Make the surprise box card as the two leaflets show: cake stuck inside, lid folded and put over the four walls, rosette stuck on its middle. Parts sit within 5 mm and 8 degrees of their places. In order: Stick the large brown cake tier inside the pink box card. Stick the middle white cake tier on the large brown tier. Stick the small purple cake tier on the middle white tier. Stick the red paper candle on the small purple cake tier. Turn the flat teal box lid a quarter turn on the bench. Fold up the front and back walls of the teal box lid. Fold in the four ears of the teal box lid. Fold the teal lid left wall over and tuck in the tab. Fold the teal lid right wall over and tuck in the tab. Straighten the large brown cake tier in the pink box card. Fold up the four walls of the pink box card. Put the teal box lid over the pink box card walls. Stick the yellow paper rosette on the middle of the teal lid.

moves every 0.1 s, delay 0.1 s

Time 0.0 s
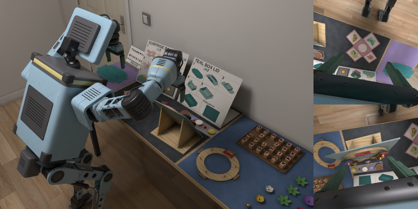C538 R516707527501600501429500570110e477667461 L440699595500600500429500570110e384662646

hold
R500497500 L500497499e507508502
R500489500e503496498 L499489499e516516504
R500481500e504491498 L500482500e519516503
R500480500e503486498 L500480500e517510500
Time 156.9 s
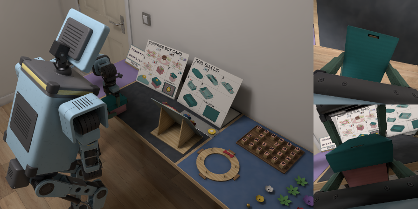C538 R424770584577509563563500422110e410785481 L430759588500600500564500423101e378708646

R496501497 L510495508
L517495513
L522498517
L523499519
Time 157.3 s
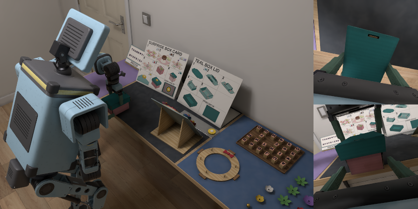C538 R423770583578509562563500422110e408785479 L435759593500600500564500423101e379708646

L524499519
L524500519
L524500519
L523499518
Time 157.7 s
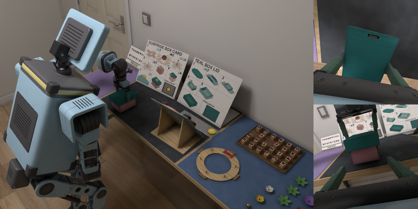C538 R423770583578509562563500422110e408785479 L445759601499600500564500423101e381708645

L522500517e506495496
L514504511
L506508504
hold
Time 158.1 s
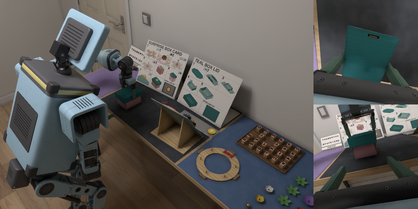C538 R423770583578509562563500422110e408785479 L452760607500600500564500423101e383707643

hold
hold
L500500500500500500500
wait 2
L500500500
L500500500500500500509
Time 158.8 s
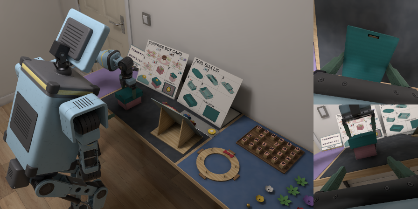C538 R423770583578509562563500422110e408785479 L452760607500600499564499423101e383707643

hold
hold
hold
R501500499 L500499500
R506504490501501499500 L500490500501500500500
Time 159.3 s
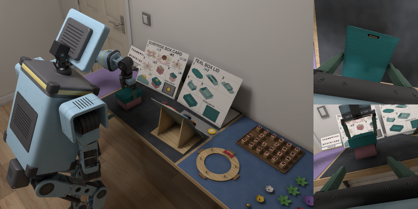C538 R423770583578509562563500422110e408785479 L452760607500600499564499423110e383707643

R513509479502501498500 L500476500501501500500
R521514467502502497500 L502461496500508500500
R526517459503502496500 L504451492500517500500
R527518456503502495500e531493457 L506447489500523500500
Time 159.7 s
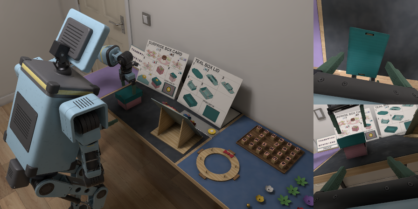C538 R430774572579505561561500421110e413785470 L453748606500600500557500418110e384702643

R527519456503503496500e531490459 L507447488500525501500e511466487
R528520456503504496500 L508446488500526501500e510459486
R529521456502504497500 L508447488500527500500e507455483
R529523456501506498500 L508450487500529500500e505460482
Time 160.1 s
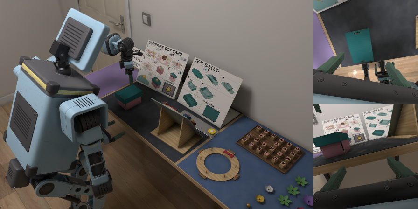C538 R442782554581496558558500419110e427780453 L456725601500600500523500403110e389688638

R529524456500509500500 L508456486500531500500e506466480
R530526458500512502500 L508469485500533500500e507475481
R530529459499514504500 L509484485500534500500e508484483
R530532460497515507500 L510494485500535500500e509490484
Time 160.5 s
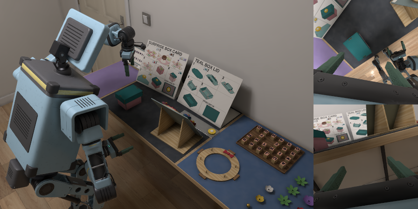C538 R455793536589497546546501411110e433775441 L459709595500600500476500403110e392673630

R531532460496515511500 L509498485500535500500e509494486
R531530459494514516500 L509500485500535500500
R530528459493512521500 L509500485500534500500
R527523462493509526500 L509501485500534500500
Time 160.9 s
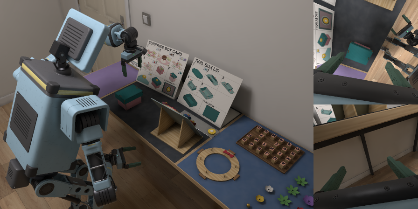C538 R469806518595517527527501404110e435770435 L463707588500600500431500428110e396670623

R523517465493505530500 L509501484500534500500
R519512469493502531500 L509500484500534500500
R516508473493500531500 L509500485500534500500
R514502476492497529500 L509500486500532500500e507496485
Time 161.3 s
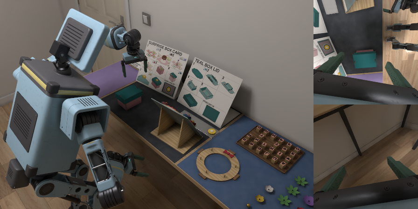C538 R480813504580557517520500402110e445758424 L467708582500600500405500470110e401672618

R513496477492494527500 L508500487500531500500e505494486
R511491478491491526500 L507500488500528500500e505496487
R510486479490488525500 L506500490500523500500
R510481480490487524500 L504500492500517500500
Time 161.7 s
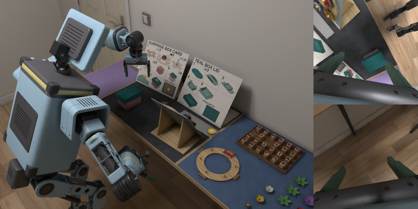C538 R486811495551585514532496405110e464735418 L471708576500600500401500514110e404671612

R509479481490486522500 L502500496500509500500
R509477482491486520500
R510472482492486519500
R512465481492487518500
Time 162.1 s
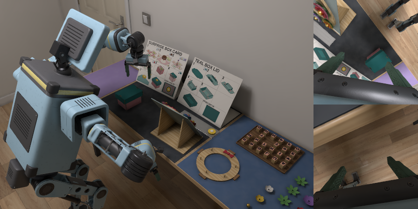C538 R490801487520598508553496415110e476706419 L472708575500600500403500525110e405671610

R512459482494490515500
R512452484496493510500
R512448486497496506500
R511448488
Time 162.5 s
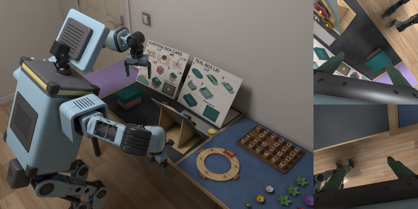C538 R496782480502600501564499423110e477679425 L472708575500600500403500525110e405671610

R513450487
R516451484
R521455480
R525460477
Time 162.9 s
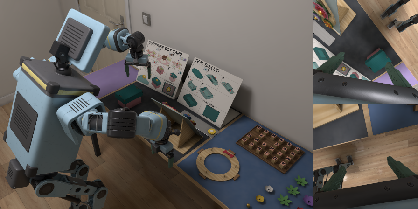C538 R502760474501600500565500424110e466659426 L472708575500600500403500525110e405672610

R526466477e484504485
R522475480e490526475
R516482485500499500500e495541471
R509491492e499530482
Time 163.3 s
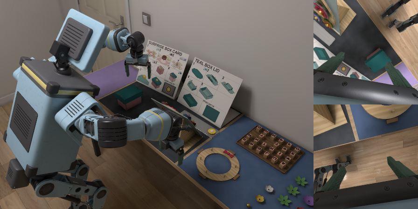C538 R512746465500600500565500424110e459661418 L472708575500600500403500525110e405672610

hold
hold
hold
hold
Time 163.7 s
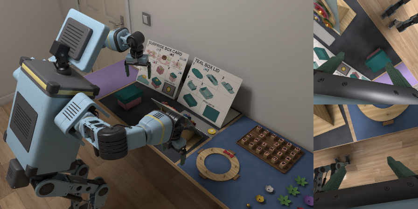C538 R513745464500600500565500424110e459669414 L472708575500600500403500525110e405671610

B501498500
B502495500
B504491500
B506488500
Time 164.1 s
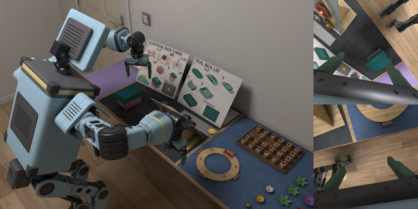C538 R514745464500600500565500424110e460669413 L473708574500600500403500525110e406671609

B508485500
B509481500
B511478500
B512476500
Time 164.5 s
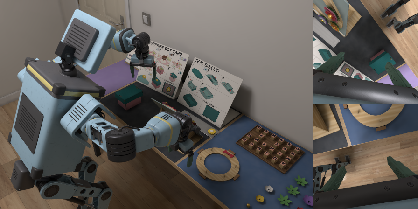C538 R521745461500600500565500424110e466669411 L479708572500600500403500525110e413671607

B513473500
B515470500
B516468500
B517466500
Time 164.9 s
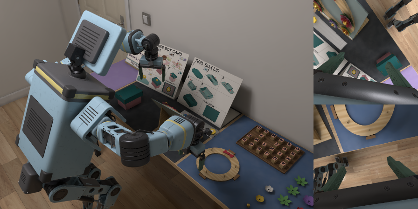C538 R534745455500600500565500424110e478669406 L492708566500600500403500525110e424671602

B517465500
B518464500
B519462500
B519461500
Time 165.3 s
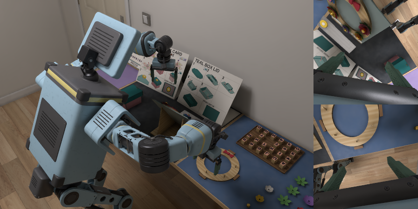C538 R550745449500600500565500424110e493669399 L508708559500600500403500525110e440671595

B519460500
B519460501
B520461501
B520461500
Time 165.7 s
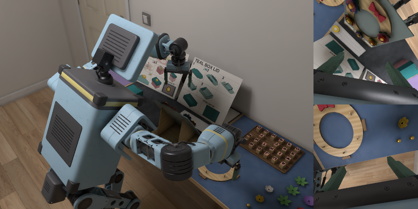C538 R568745441500600500565500424110e511669392 L526708552500600500403500525110e457671587

B519461500
B518462500
B518464500
B517465500
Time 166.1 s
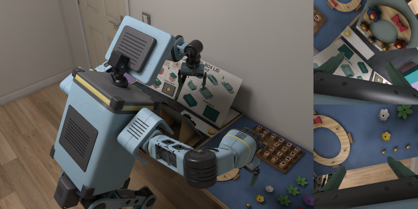C538 R585745434500600500565500424110e528669384 L543708544500600500403500525110e474671580

B516467500
L500500500 B515469500
B514472500
B513474500
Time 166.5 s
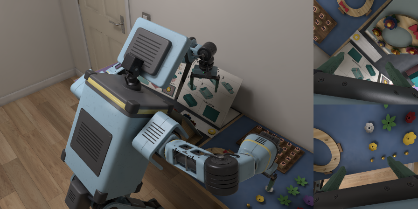C538 R599745428500600500565500424110e543669378 L557708538500600500403500525110e489671574

B512477500
B510480500
B508483500
B507485500
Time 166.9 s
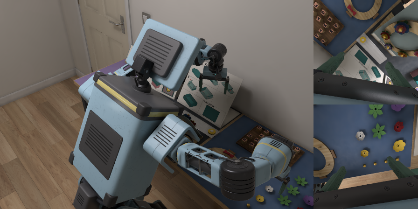C538 R609745424500600500565500424110e553669374 L567708534500600500403500525110e499671570

B505489500
B504493500
B502496500
hold
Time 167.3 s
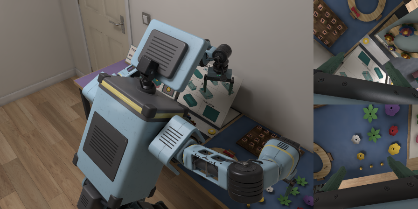C538 R613745422500600500565500424110e558669372 L571708532500600500403500525110e505671567

hold
hold
hold
hold
L500513500500500500461
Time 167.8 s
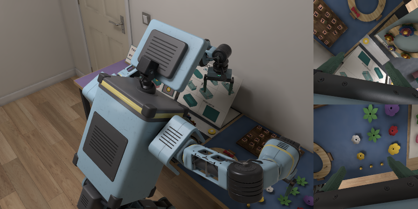C538 R613745422500600500565500424110e559669371 L571708532500600500403500525110e505671567

L500527500
L500540500
L499547500
L499550500
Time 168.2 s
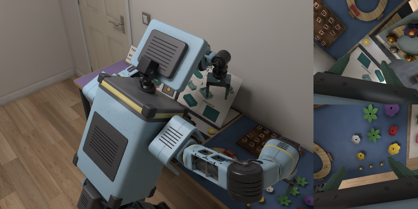C538 R613745422500600500565500424110e559669371 L571718532500600500403500525074e505676570

L499550500
L500550500
L500550500500501500500
L499550500
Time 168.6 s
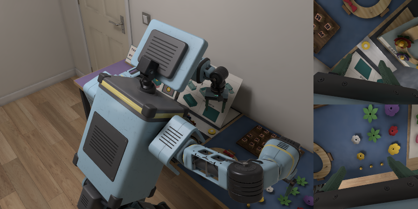C538 R613745422500600500565500424110e559669371 L571739532500600500403500524071e506688574

L499548500
L500540500
L500531500
L500517500
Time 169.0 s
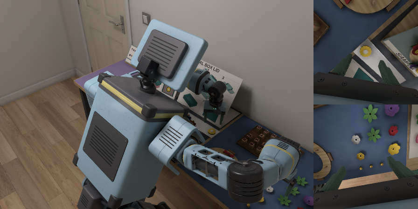C538 R613745422500600500565500424110e559669371 L571757532500600500403500525071e507698575

hold
hold
L500509500500500500489
L500519501
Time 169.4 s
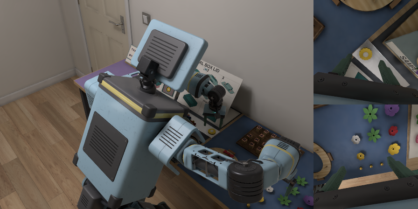C538 R613745422500600500565500424110e559669371 L571764532500600500403500525071e507701575

L500524501
L500522500
L500518500
L500512500
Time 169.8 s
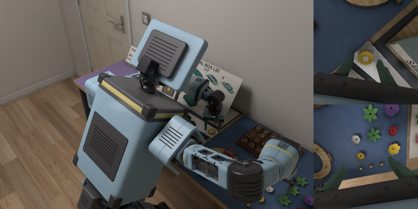C538 R613745422500600500565500424110e559669371 L571772533500600500403500525060e507706574

L500506500
hold
hold
L500498500500500500474
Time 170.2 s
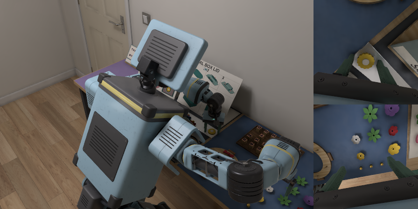C538 R613745422500600500565500424110e559669371 L571776533500600500403500525060e507707574

L500496500
L500496500
hold
hold
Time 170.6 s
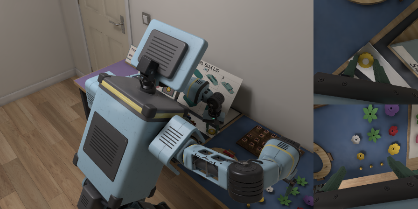C538 R613745422500600500565500424110e559669371 L571775533500600500403500525038e507707574

L500497500
L499485501e500488502
L497470503500499500500
L491459509500496500500
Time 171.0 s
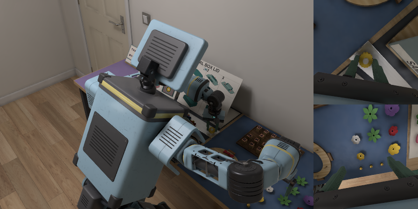C538 R613745422500600500565500424110e559669371 L571770533500600500403500525035e507705575

L485454516500493500500
L478456522500490500500
L473462527499488501500
L467475533499486501500
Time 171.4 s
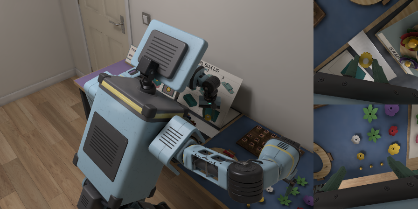C538 R613745422500600500565500424110e558669371 L563751540501600500401501514034e501694583

L463488537500484500500
L460496538500482500500
L458500537500482501500e457494533
L455501533500483501500
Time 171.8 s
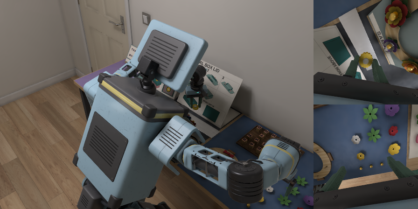C538 R613745422500600500565500424110e558669371 L547746555501600500401501489034e485690598

L453501531500483501500
L452501529500483501500
L451501528500482501500
L452501527500482500500
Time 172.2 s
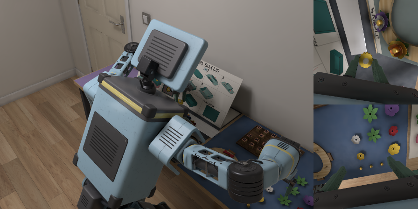C538 R613745422500600500565500424110e559669371 L526746568500600500407500465034e464689609

L452500527500483500500e444503513
L452500527500483501500e442502509
L451500527500483501500e439504505
L452501527500483501500e438508501
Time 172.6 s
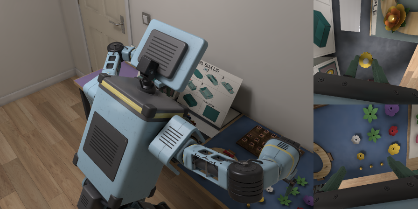C538 R613745422500600500565500424110e559669371 L505747579500600500419500441034e440690615

L452500528500483500500e437509495
L452500528500483500500e437511490
L452500527500482501500e439511485
L452501527500482501500
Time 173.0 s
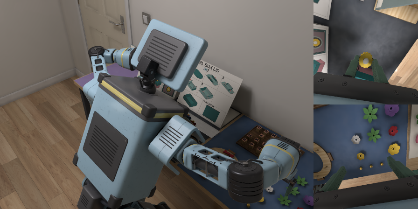C538 R613745422500600500565500424110e559669371 L484747591501600500437501423034e412694612

L452501528500483501500
L451501528500483500500
L453500526500484500500
L460500523500486501500
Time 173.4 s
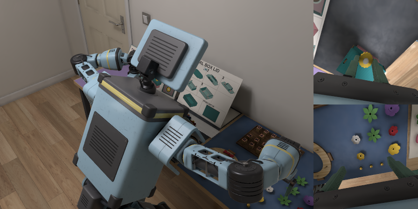C538 R613745422500600500565500424110e559669371 L463747602501600500459500409034e388700601

L470500518500489501500
L483500510500493500500
hold
hold
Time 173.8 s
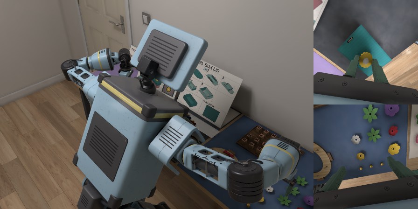C538 R613745422500600500565500424110e559669371 L452747608501600499472500404034e377703591

hold
hold
L501508500501501501500
L502516500500502501500
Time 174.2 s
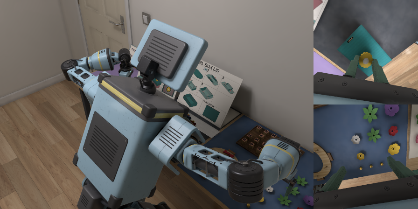C538 R613745422500600500565500424110e559669371 L452747608500600500471500404034e377703591

L502517499e500503499
L501513500e499504499
L500507500
hold
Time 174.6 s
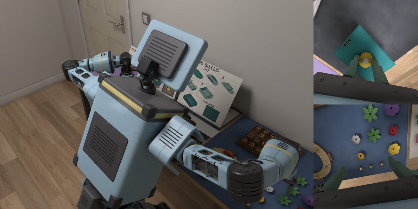C538 R613745422500600500565500424110e559669371 L452754607500600500470499405035e377704592

hold
L500500500500500500521
L500499500
L500498500
L500497500
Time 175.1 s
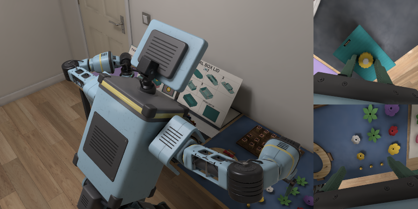C538 R613745422500600500565500424110e558669371 L452754607500600500470499405054e377704592

L500492500
L500488501
L500491501
hold
